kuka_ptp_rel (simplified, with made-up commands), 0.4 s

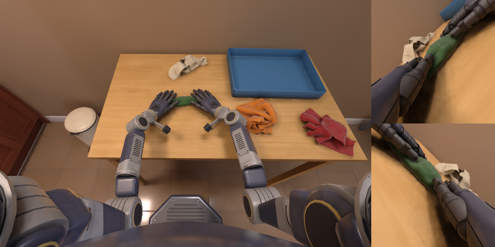R joints 5 14 -11 67 50 -33 -57, 580 -84 823, 33 20 -92, 78 49 38, 29, tips 56 104 74, 27 141 99, 5 154 102, -17 145 97, -40 123 85. L joints -37 11 40 73 37 -32 -52, 568 94 824, 35 -16 -92, -85 38 -38, 29, tips 56 -104 74, 27 -144 97, 4 -153 102, -18 -145 97, -40 -123 85. Torso joints 677. Base. Head 0 60. Camera 99 0 1521, 50 0 -87, 0 -100 0

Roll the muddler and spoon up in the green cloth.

R: PTP_REL {A1 -0.38, A2 2.57, A3 -0.09, A4 -3.22, A5 1.09, A6 0.65, A7 -0.66}
R: GRIP(28.4)
R: SET_index({index_x 0.1, index_y 1.9, index_z -1.0})
L: PTP_REL {A1 2.05, A2 2.68, A3 0.03, A4 -2.83, A5 0.40, A6 -0.47, A7 -2.80}
L: GRIP(29.0)
